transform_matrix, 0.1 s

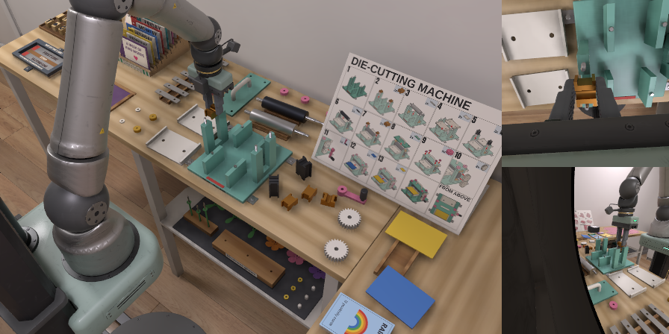R 495 79 153, 0 1 -100, 1 -100 -1, 25. Camera -168 -634 981, 50 45 -74, 63 -78 -5
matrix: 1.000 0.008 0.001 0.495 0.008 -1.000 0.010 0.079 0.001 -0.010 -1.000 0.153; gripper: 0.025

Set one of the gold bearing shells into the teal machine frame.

matrix: 1.000 0.008 -0.007 0.494 0.008 -1.000 0.013 0.079 -0.007 -0.013 -1.000 0.148; gripper: 0.016
